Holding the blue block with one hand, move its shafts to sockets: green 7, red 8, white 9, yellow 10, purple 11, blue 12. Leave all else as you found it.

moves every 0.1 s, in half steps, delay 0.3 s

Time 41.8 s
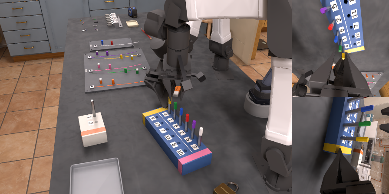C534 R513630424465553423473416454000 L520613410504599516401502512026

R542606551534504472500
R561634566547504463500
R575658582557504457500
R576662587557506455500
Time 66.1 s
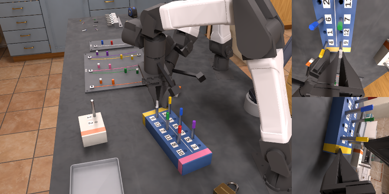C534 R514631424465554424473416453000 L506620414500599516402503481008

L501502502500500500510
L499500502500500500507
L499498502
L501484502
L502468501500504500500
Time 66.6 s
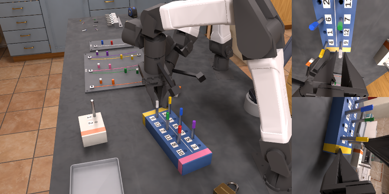C534 R514631424465554424473416453000 L507620414499599516402502481015

L505454505502514501500
L511450511504524501511
L523462514504528501500
L535476518502530501500
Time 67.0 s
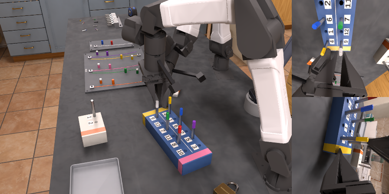C534 R514631424465554424473416453000 L507616414500599515401503484015

L541484523503530503500
L545490524505528503500
L537500518506522502500
L524508512504514501500
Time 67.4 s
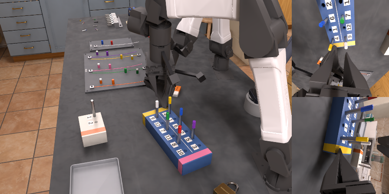C534 R514631424465554424473416453000 L512612417503599516400502503026

L513506507502508501500
hold
hold
hold
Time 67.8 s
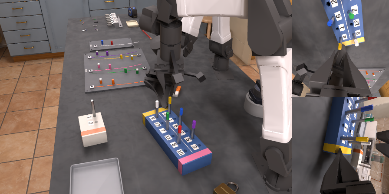C534 R514631424465554424473416453000 L516614419504599516401502512026

L500504500503502503500
L497512495503500503500
L497520495
L495522495501500504493
L493520494
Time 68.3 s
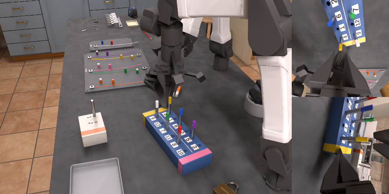C534 R514631424465554424473416453000 L516615418504599516401502512026

L495514495
L497506495501500502500
hold
hold
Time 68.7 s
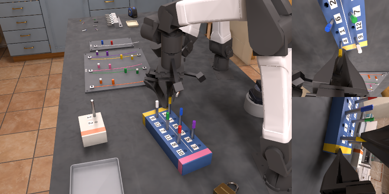C534 R514631424465554424473416453000 L516620418503599516401501512019

L495496497501500502481
hold
hold
hold
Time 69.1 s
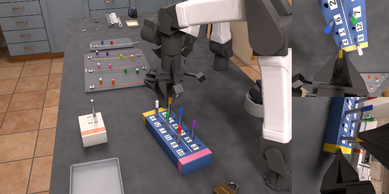C534 R514631424465554424473416453000 L516621418504599516401502512008

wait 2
L495486497501500502509
L495478497
L495472497
L497468495
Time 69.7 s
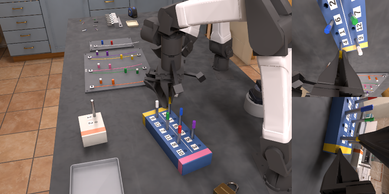C534 R514631424465554424473416453000 L516621418504599516401502512007

L497462497
L495460497
L495466497
hold
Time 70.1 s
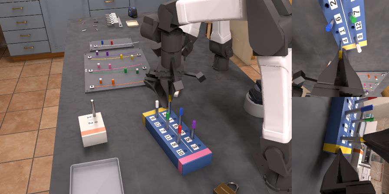C534 R514631424465554424473416453000 L516617418504599515401502512008

hold
hold
L497480497499500502490
L499472496498498499500
L492460490499494502500
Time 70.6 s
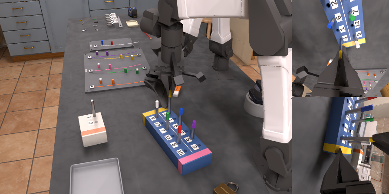C534 R514631424465554424473416453000 L516615418504599516401502512008

L486458482501492504500
L481474470501490504500
L484490460501490504500
L499492448503492505500
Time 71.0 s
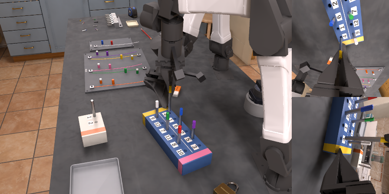C534 R514631424465554424473416453000 L515609417503599516401501510007

L517492436503492505500
L533492424503492505500
L541496416503490503500
L550500412502490501500
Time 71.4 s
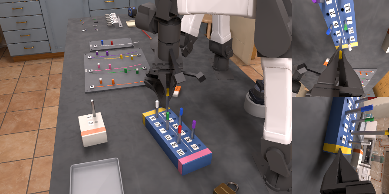C534 R514631424465554424473416453000 L515609408501599517400501504007

L551502418501492498500
L544502427500492500500
L532500436502492501500
L509498444503490503500
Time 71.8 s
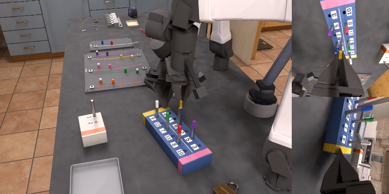C534 R514631424465554424473416453000 L524609391500599517400500497007

L488500453503490503500
L482512466502492501500
L489522480501496498500
L496518491502498499500
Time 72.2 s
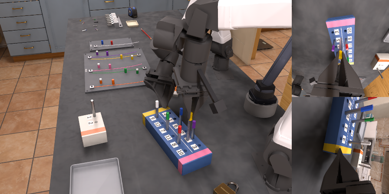C534 R514631424465554424473416453000 L525609380497598517400499491007

L497510495
L499504498501500502500
L498502499501500502500
hold
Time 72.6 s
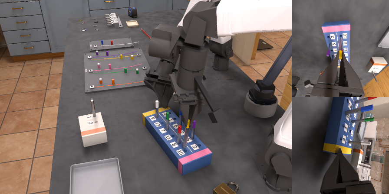C534 R514631424465554424473416453000 L524611378497598518401499488007

hold
L499506498499498498500
L499512496498494493500
L499516496496494491500
L501516498496496491500
L501516498496498491500
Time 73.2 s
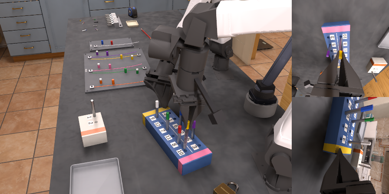C534 R514631424465554424473416453000 L524612377497598517401500488007

L499516496496498491500
L501514496
hold
hold
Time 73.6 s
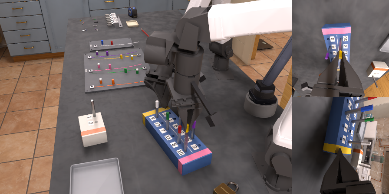C534 R514631424465554424473416453000 L523614377502599515401504486007

L505512497499502502508
L504522499500506506500
L507538498
L507542496
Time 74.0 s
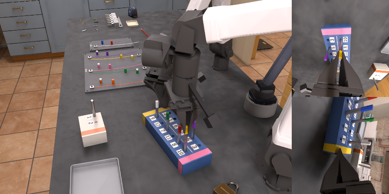C534 R514631424465554424473416453000 L523615377502599515401504487007

L507526496
L507512496
hold
hold
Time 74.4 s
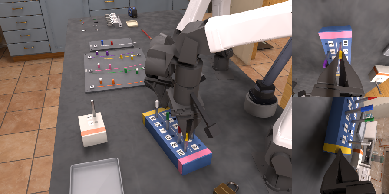C534 R514631424465554424473416453000 L524621377500599516401502488008

L503504497
L501500498500500500510
L501498498500500500507
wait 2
L501496498
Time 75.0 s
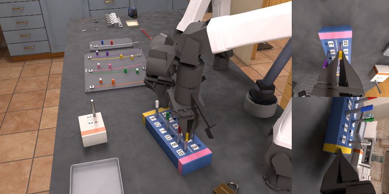C534 R514631424465554424473416453000 L524621377500599516401502488016

L501478498
L501460498500502500500
L499448504501510502500
L503450513503518503511
L512462526503520503500
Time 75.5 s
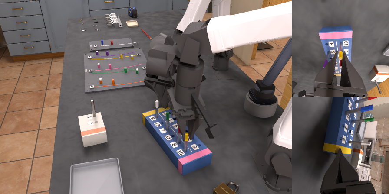C534 R514631424465554424473416453000 L524619377501599516401503488015

L520474541503520503500
L524488550501522502500
L524498550499520504500
L521506539499516504500
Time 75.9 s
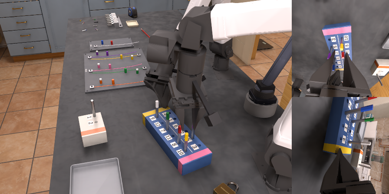C534 R514631424465554424473416453000 L526612380502599516400502498026

L513512522499510502500
L508512508500506500500
hold
hold
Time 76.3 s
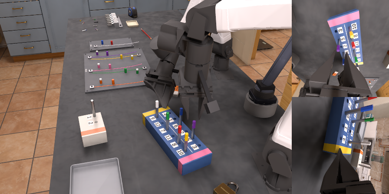C534 R514631424465554424473416453000 L529613388503599516401501510026

hold
L501514504498500499500
L500526506
L502536507499502498500
L505540505501504496493
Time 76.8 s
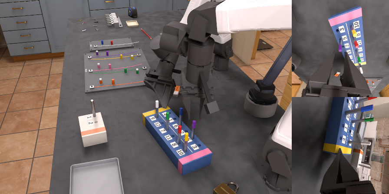C534 R514631424465554424473416453000 L530614389503599516401502512026

L504536501501502496500
L503528497499500496500
hold
L502510499501500498500
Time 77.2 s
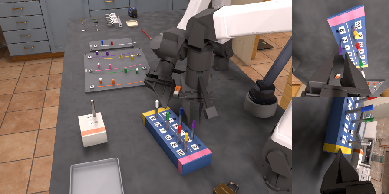C534 R514631424465554424473416453000 L531619390504599516401502512019

hold
L500506500501500498481
hold
hold
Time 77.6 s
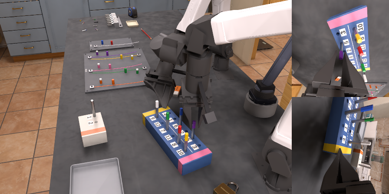C534 R514631424465554424473416453000 L531621389505599515401504512019

hold
hold
hold
L504494501502500499509
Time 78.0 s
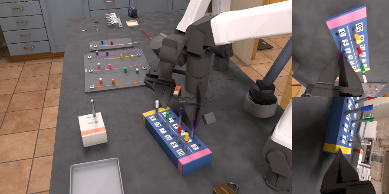C534 R514631424465554424473416453000 L530622389505599515401503512007

L504486501502500501500
L504476501
L502468501
L501462502
L499462502504500501500
L500470500
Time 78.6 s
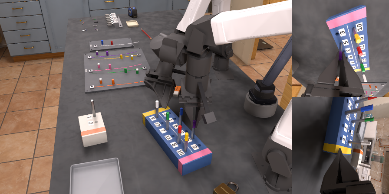C534 R514631424465554424473416453000 L531620389505599515401503512008

L501480502504500501509
hold
hold
hold
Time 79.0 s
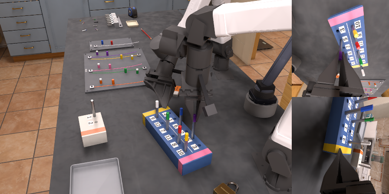C534 R514631424465554424473416453000 L530616389505599516401503512008

hold
L502482501501498498490
L502476501499498496500
L496470501499492498500
L483474502498488501500
L462482504501486504500
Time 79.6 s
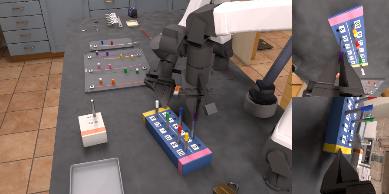C534 R514631424465554424473416453000 L530614389505599515401503512008

L445490506502484507500
L438496508502484507500
L441500511501484504500
L457510505499488502500
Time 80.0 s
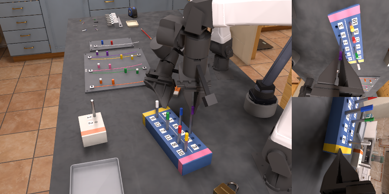C534 R514631424465554424473416453000 L526610390503599516400502506007

L475520500499492502500
L488518497499494502500
L495516497498496499500
L497512495
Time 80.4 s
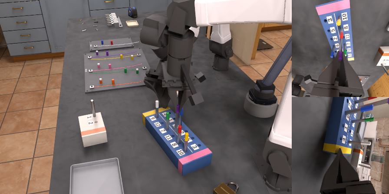C534 R514631424465554424473416453000 L518611392500599516400501498007

L496510493
hold
hold
hold
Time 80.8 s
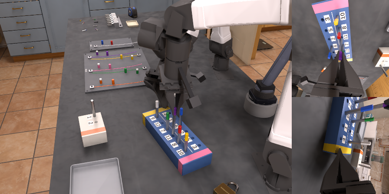C534 R514631424465554424473416453000 L517612392500599517400500497007

L498508499498502499500
L499510502499506498500
L498514501497506495500
L498518499495502495500
L500520500496500493500
L500518500496500493500
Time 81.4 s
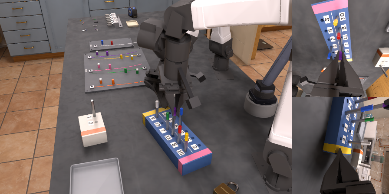C534 R514631424465554424473416453000 L517613392500599517400501499007

L502516501
hold
hold
L501514496501498502508
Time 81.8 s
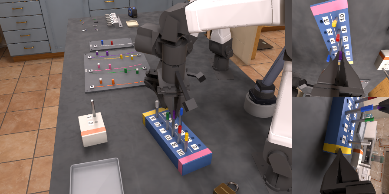C534 R514631424465554424473416453000 L517616392504599515400504499007

L500526494503494505500
L505536497503494503500
L507536496502496501500
L507524496
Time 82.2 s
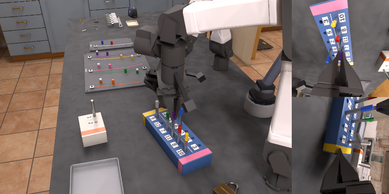C534 R514631424465554424473416453000 L517618392503599515400503498007

hold
L507516498499496496500
hold
hold
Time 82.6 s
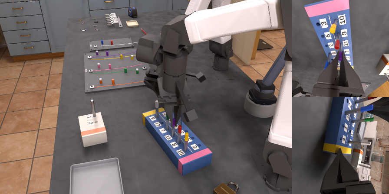C534 R514631424465554424473416453000 L517622392501599516400501497008

L502508499501500498500
L499504502500502500510
L499502502500502500507
L498502499500500500500
hold
L501500502
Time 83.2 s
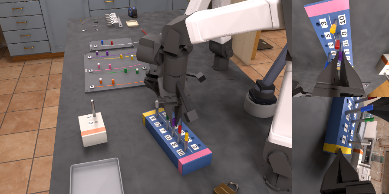C534 R514631424465554424473416453000 L517622392501599516400501498015

L502482501
L504462499500502500500
L506444508501508502500
L508438517503512503500
L513454530504514501500
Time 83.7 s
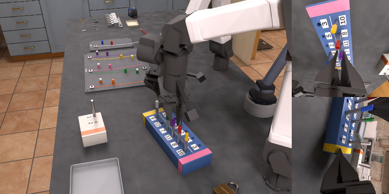C534 R514631424465554424473416453000 L518619391502599515400503498015

L515474543502512499511
L517490552500512500500
L518500557499512502500
L520516543498510501500
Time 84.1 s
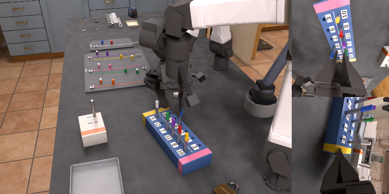C534 R514631424465554424473416453000 L520612396503599516400502505015

L515526523496506499500
L508526508
L506518502497502497500
L502510501
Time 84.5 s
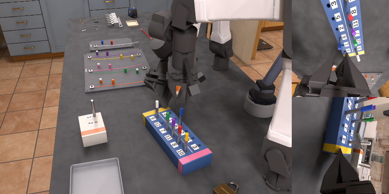C534 R514631424465554424473416453000 L523613404503599516401501512026

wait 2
L497516497498500499500
L495526497
L498534499500500500500
L500534500502500499493
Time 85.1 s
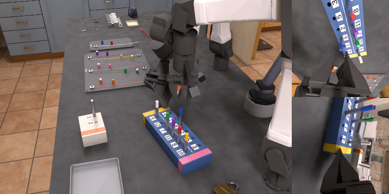C534 R514631424465554424473416453000 L524614404504599516401502512026

L502530499
L501524496501500498500
L499516496
hold
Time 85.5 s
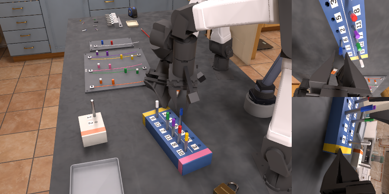C534 R514631424465554424473416453000 L524619404504599516401502512019

hold
L501506498501500498481
hold
hold
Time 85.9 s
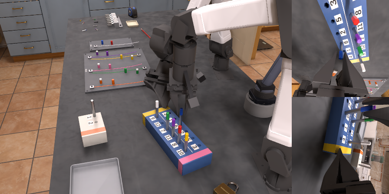C534 R514631424465554424473416453000 L524621404504599516401503512019

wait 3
L501494498502502501509
L501484498
L501474498
L500466500
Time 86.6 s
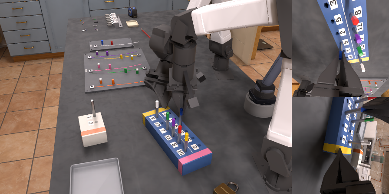C534 R514631424465554424473416453000 L523621404504599516401502512007

L498462499
L498462499503500503500
hold
L498482499
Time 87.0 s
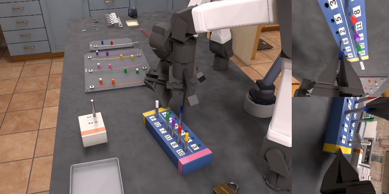C534 R514631424465554424473416453000 L523618403505599516401503512008

hold
hold
L501476498502500501490
L501466498502502501500
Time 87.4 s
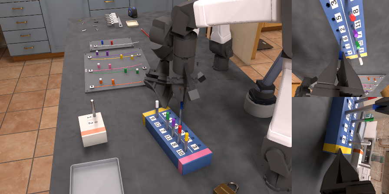C534 R514631424465554424473416453000 L523615403504599516401502512008

L494464500502508501500
L487470503500516500500
L471478507502518501500
L456490511502518501500
